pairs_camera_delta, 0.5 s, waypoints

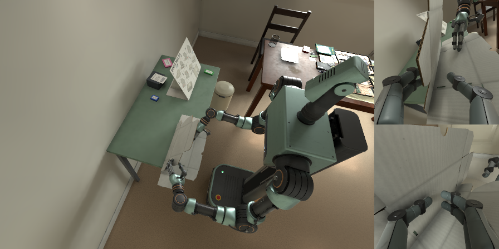R 18 111 1207, -58 80 16, -12 11 -99, 16, tips 0 -17 145, 12 16 147, -12 16 147. L -66 228 1040, -12 -63 76, 80 39 45, 39, tips 0 29 146, 12 -27 146, -12 -28 146. Base. Camera 1906, 5 -53 -84

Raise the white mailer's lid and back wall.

R: position x=+0 y=+3 z=+7 rotation rx=+0.1 ry=+0.5 rz=-0.3 grip=+20 thumb thumb_x=+0 thumb_y=-21 thumb_z=+3 index index_x=+0 index_y=+0 index_z=+0 middle middle_x=+0 middle_y=+0 middle_z=+0 | L: position x=-75 y=-40 z=-8 rotation rx=+8.6 ry=+21.2 rz=-29.1 grip=-1 thumb thumb_x=+0 thumb_y=+0 thumb_z=+0 index index_x=+0 index_y=+1 index_z=+0 middle middle_x=+0 middle_y=+1 middle_z=+1 | base forward=+0 left=+0 turn_left=+0.0
